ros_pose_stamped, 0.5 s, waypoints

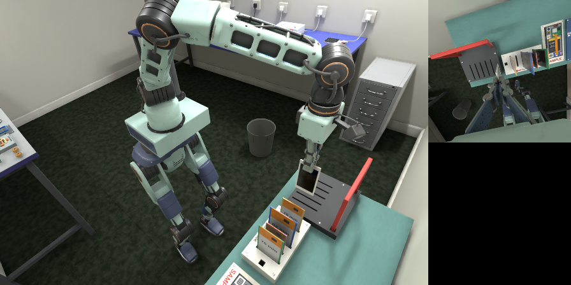R 571 93 241, 0 0 -100, 5 -100 0, 1. Base. Camera 733 -361 746, -57 47 -67, 71 70 -10
pose: {position: {x: 0.5714, y: 0.0935, z: 0.2406}, orientation: {x: -1.000, y: -0.026, z: -0.001, w: 0.002}}
gripper: {position: 0.0014}
base: {forward: 0.0000, left: 0.0000, turn_left: 0.000}

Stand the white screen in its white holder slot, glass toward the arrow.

pose: {position: {x: 0.5743, y: 0.0577, z: 0.2725}, orientation: {x: -0.938, y: 0.348, z: -0.001, w: -0.002}}
gripper: {position: 0.0000}
